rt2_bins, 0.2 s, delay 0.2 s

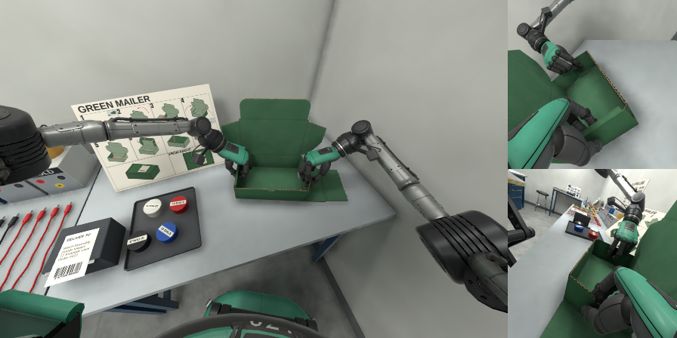R 502 -117 42, -30 17 -94, -9 97 21, 0, tips 19 38 123, 22 51 126, 5 46 121, -10 40 60, -17 33 72. L 505 125 41, 3 2 -100, -11 99 2, 3, tips 15 -35 124, 24 -53 123, 1 -54 123, -10 -43 55, -22 -42 51. Base. Head 8 42. Camera 124 12 510, 66 10 -74, 14 -99 -1

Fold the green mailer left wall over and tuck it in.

0 128 128 128 128 128 128 255 128 128 128 128 128 128 128 128 128 128 128 128 128 128 128 128 128 133 136 105 129 236 128 129 128 128 127 128 128 127 128 128 128 127 128 128 128 128 128 128 128 128
